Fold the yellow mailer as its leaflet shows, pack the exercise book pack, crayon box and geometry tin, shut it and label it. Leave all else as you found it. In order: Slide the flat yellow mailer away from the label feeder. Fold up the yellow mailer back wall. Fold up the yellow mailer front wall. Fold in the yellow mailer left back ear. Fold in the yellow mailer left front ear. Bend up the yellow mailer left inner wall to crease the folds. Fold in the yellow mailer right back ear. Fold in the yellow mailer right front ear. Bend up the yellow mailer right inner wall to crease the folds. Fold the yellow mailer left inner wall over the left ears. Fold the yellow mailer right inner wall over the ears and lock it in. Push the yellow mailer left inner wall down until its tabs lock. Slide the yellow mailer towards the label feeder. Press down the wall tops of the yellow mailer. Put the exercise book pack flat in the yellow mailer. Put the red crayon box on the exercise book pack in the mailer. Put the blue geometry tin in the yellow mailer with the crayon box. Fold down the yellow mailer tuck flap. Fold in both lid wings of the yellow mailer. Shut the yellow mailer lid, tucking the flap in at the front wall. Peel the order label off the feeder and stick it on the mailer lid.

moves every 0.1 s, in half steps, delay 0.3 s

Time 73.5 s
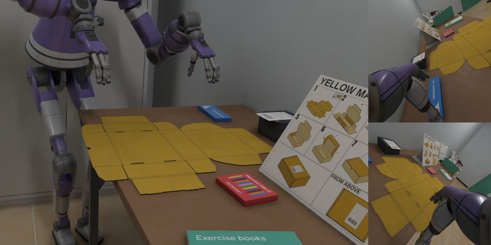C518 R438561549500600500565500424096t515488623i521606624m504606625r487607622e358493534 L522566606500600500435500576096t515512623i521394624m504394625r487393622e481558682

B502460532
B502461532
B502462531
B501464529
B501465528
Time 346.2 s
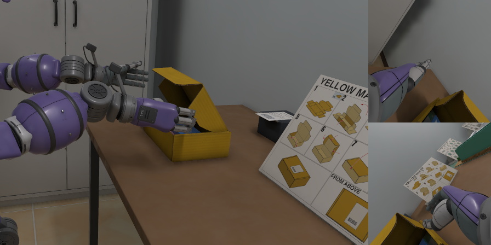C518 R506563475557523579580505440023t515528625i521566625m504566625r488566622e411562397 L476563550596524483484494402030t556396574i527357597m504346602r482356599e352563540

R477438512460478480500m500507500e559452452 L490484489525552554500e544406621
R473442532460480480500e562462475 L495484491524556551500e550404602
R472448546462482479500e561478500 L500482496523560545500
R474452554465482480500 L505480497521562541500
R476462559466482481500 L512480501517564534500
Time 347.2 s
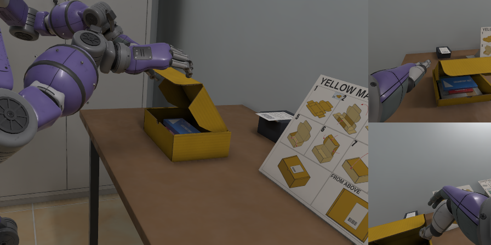C518 R497540483546554570586453480063t515508625i521586626m504586625r487586622e436549385 L472558546522587456417492444030t555396575i527357597m504346602r482355597e374528584

R505490576469486480500 L565514514500574491500
R512496572469486480500 L571526511498572483500
R518500567472486481500 L573536507496566475500
R522504561475488481500 L572542506494558471500
R517504543482492487500 L554536504495542478500
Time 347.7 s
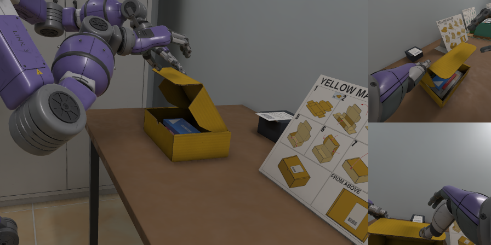C518 R495535503549565558576435508063t515508625i521586626m504586625r487586622e450550403 L483557549484591461402488513030t555396575i527357597m504346602r482355597e395524581

R510502520
R502500504 L504504503503504496500
hold
hold
hold
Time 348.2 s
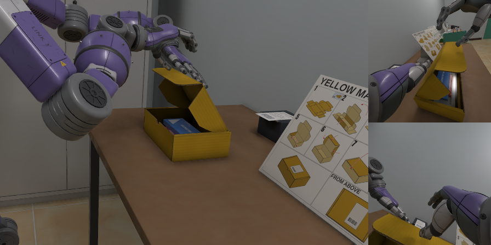C518 R500536516553569549565429527063t515508625i521586626m504586625r487586622e457547414 L498565550484592464416506554030t555396575i527357597m504346602r482355597e415524569

hold
hold
R497498499
hold
hold
R500502500e505496497 L497502499
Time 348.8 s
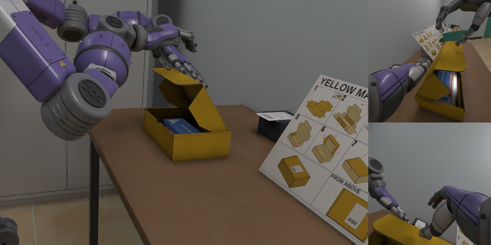C518 R500536516553568550565429527063t515508625i521586626m504586625r487586622e457547414 L498565550485592465416506554030t555396575i527357597m504346602r482355597e415524569

R500510500 L484512495
R499520498 L471520488
R488536495 L468522485499500498500
R480544492 L470518486501500497500t499499500
R474552489 L473518487
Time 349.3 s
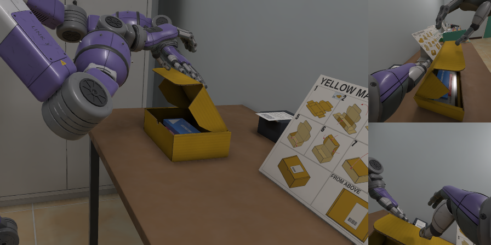C518 R500536516553568550565429527063t515508625i521586626m504586625r487586622e458547413 L497566550485592465416506554030t555396575i527357597m504346602r482355597e413525570

R474550489e471516479 L473518487502502499500t501500500
R473554487e471516479 L475518486502502499500t503501500
R477550489e472514481 L476516488
R489538497 L485510492502502499500t503501500
R505522502t500498500 L495504498
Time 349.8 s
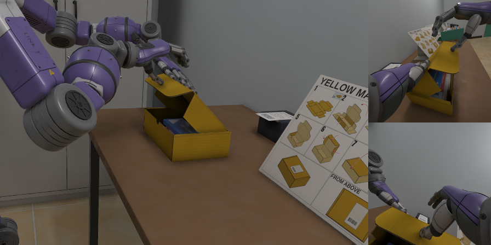C518 R495546514553568550565429527063t515508625i521586626m504586625r487586622e451551409 L490571547486593465416507553028t553395574i527357597m504346602r482355597e404531572

R517526507 Lt503502501
R525532510 Lt503502501
R530530514t500499499 Lt501501501
R531526513 L500502500501500497500
R517532507 L496514500509506491500
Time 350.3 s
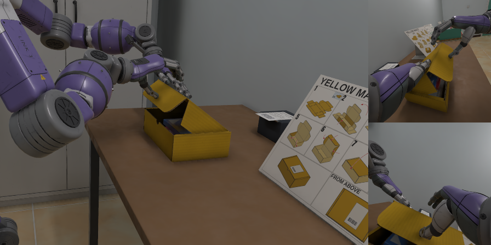C518 R493556513553568550566429527063t515508625i521586626m504586625r487586622e447554407 L486573545486593467416507554030t556396574i527356597m504346602r482355597e401532573

R500540500 L487528500519510484500t499500500
R491542496e484510495 L484534499521512480500
R491538496e487508496 L488532499520512481500
R495524498t499503501 L494524501512508489500t499500501i501501501m501500499
R497504499 Lt500500501
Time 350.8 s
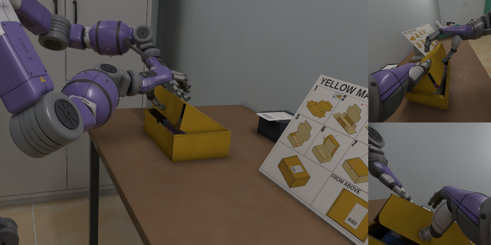C518 R498565515553569550566430527065t516506624i521586626m504586625r487586622e445555409 L485576545491596473419509558030t557396574i527356596m504346602r482355597e398534574

R487476496t499505501 L497508499504502498500t500499500m502501501
R471456483 L495512498505504497500i502503504
R454446449t500505500 L485524497512508492500i502504504
R447448417t500501500e489476418 L477534494519510488500m501502503
R469460422494504501500t500499500e499470431 L469540487515510490500i502504505m501503504
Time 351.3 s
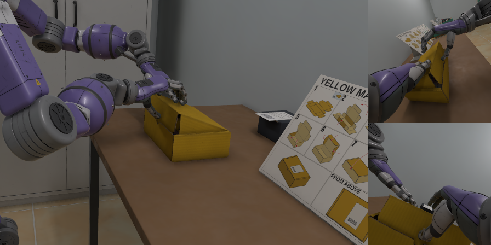C518 R496570514553569550566430527067t515504624i521586626m504586625r487586622e443556408 L484580546499598482423511562031t556396575i526354594m504345600r482355597e394536574

R498472443489508501500e509474460 L468538485511506495500i502504504
R515480459486510503500 L479526490
R518482460486512503500 L492508497503502501500m502503504
R517478458486512503500 L501464502i500501501m502504504
R516482461487510502500 L507426505i500500501m502504505
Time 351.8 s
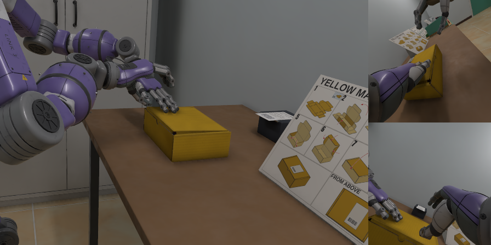C518 R487557498554570546567431528062t515509625i521586626m504586625r487586622e442551394 L479587544508599492427512568030t555396574i527357597m504345600r482355597e387538575

R510488475492506502500 L507404505i499498499m500501500
L504410503i499498498m499499498
L500442500i499498498m499498498
hold
hold
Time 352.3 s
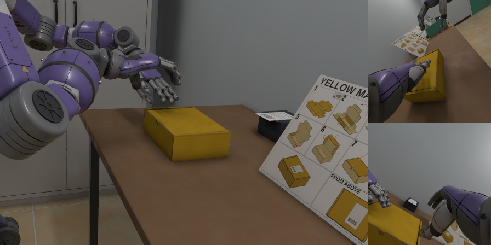C518 R491553488556576533571436529063t515508625i521586626m504586625r487586622e445547390 L479576544508599493428511568028t555396574i528358599m506349604r482355597e387534578

R500500500
Lm500500499 B501500500
B510502500
Lm500500499 B524505500
B539508500
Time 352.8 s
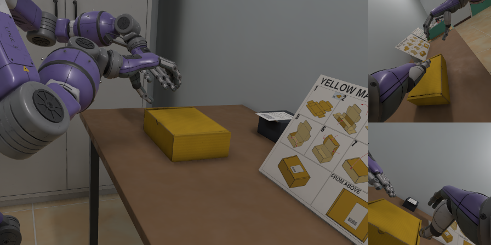C518 R491553488556576533571436529063t515508625i521586626m504586625r487586622e445547390 L479569544508599493428510568030t555396574i527356597m505347602r482355597e388532579

B548510500
B548510500
L500500500 B538508500
B522504500
hold
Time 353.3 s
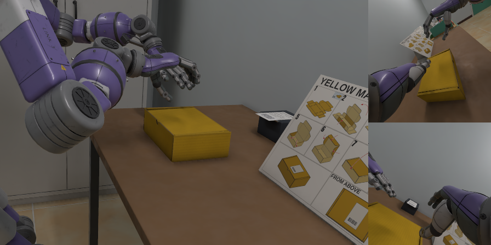C518 R503553496556576533571436529063t515508625i521586626m504586625r487586622e457547398 L491569552508599493428511568030t555396574i527356597m505347601r482355597e399532587

hold
hold
hold
hold
hold
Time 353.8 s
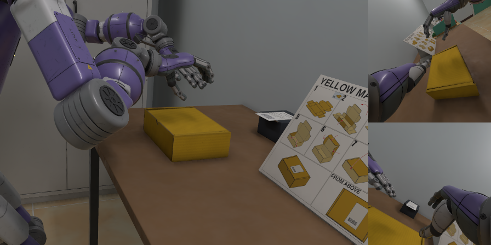C518 R512553502556576533571436529063t515508625i521586626m504586625r487586622e466547404 L499569558508599493428510568030t555396574i527356597m505347601r482355597e409532593

hold
hold
Rt500497500i499503500m500495499r500499499
Rt500491500i497509500m500481490r500484496
Rt500485499i495515499m501463470r501462478
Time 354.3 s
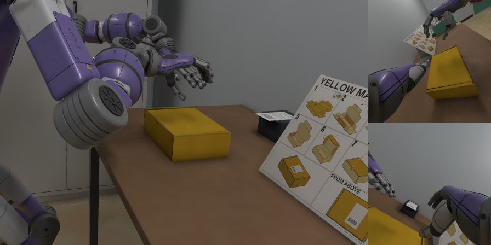C518 R512553502556576533571436529063t515508625i521586626m504586625r487586622e466547404 L499569558508599493428511568030t555396574i527356597m505347601r482355597e408532593

Rt500484498i495515498m502466456r502459459
Rt501488498i497510498m502481463r503473456
Rm501495480r502491471
hold
Rm500500498r500500494
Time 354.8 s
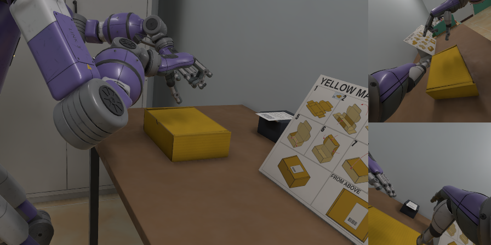C518 R512553502556576533571436529068t515492624i516604624m505545587r489543589e466547404 L500569558508599493428510568030t555396574i527356597m505347601r482355597e408532593

Rr500501496
hold
hold
hold
hold
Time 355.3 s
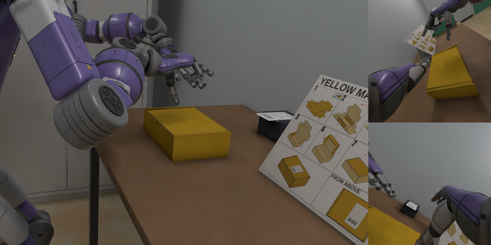C518 R512553502556576533571436529072t515488623i515606624m506544575r490540566e466547404 L500569558508599493428510568030t555396574i527356597m505347601r482355597e408532593

hold
R538516530499500498500t500508502i500498501
R577532562500502496500t500514502i500493502
R598540578499504494500t500516501i500489501e533518582
R597540576499502494500t500512500i500488501e533510582
R596542574499502494500t499510500i499488500e529506584
R595546573501502493500t499512500i499488500e522506587
R594548569501502493500t500515500i500489500e520502591
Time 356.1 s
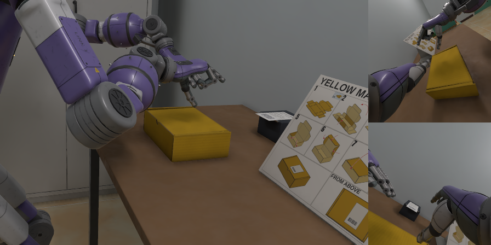C518 R525558512558575532570434529055t516501625i515598626m506544575r490540566e470550415 L500569558508599493428510568030t555396574i527356597m505347601r482355597e408532593

R593552567499504494500i500489500e516496597
R592558565500504491500t500509500i500488500e512490606
R584558558500504491500t500507500i500488500
R552540536499502494500t500502499i501495499
R522516516t501517496i502483496m500500497r500500498
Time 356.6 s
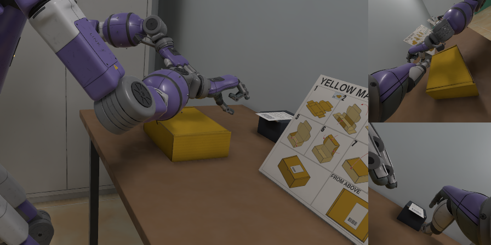C518 R550570530563572529567431528027t515520625i515579626m506544575r490540566e476550438 L500569558508599493428510568030t555396574i527356597m505347601r482355597e409532593

Rt500502500i500497500m500500499r499500500
Rt501511497i501488497m500500499r500500499
Rt500494502i499505502m500500502r500500501
hold
R511502503t499493502i499507502
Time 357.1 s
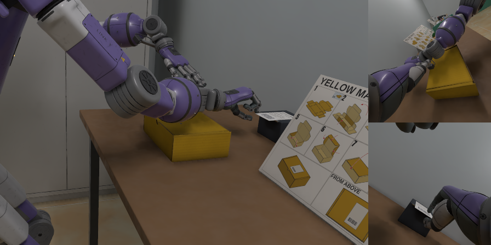C518 R561579538566569528564428527004t515533623i516561624m506544573r490540565e477548454 L500569558508599493428510568030t555396574i527356597m505347601r482355597e409532593

R531506511
R545506518
R546506519
R535502516
R515500508
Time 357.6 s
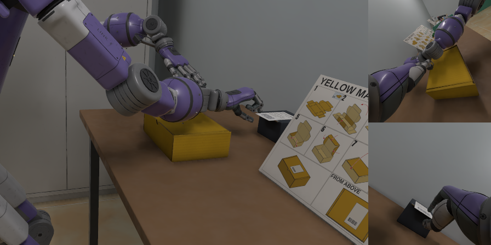C518 R564579539566569528564428527012t515527625i515566626m506544575r490540566e478546456 L500569558508599493428510568030t555396574i527356597m505347601r482355597e409532593

hold
R500500500
Rt500506500i500495500
hold
Rt500506500i500494500
